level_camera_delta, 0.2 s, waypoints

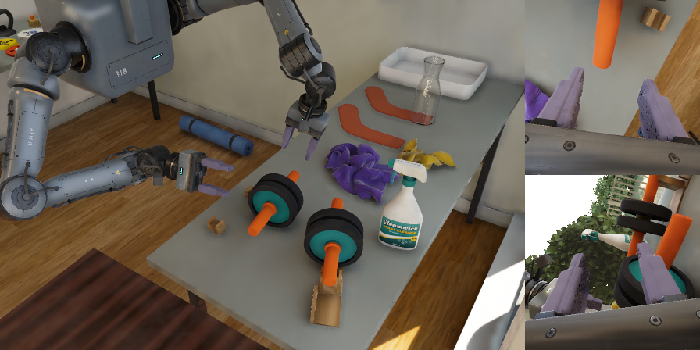R -106 667 893, 90 0 -44, -18 91 -37, 52. L 75 668 1028, -23 97 11, -87 -26 43, 58. Base. Camera 826, -2 59 81, 100 3 0

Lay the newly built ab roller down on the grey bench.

done
